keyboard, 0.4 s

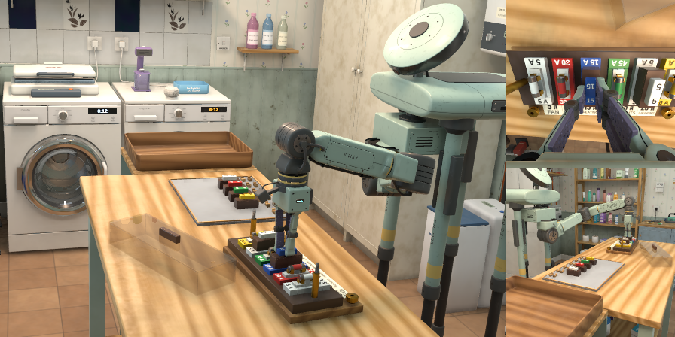R 114 607 1449, 0 100 -1, -40 1 92, 15. Base. Camera 708, 2 28 96, 100 -6 0

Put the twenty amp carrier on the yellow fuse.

> z15
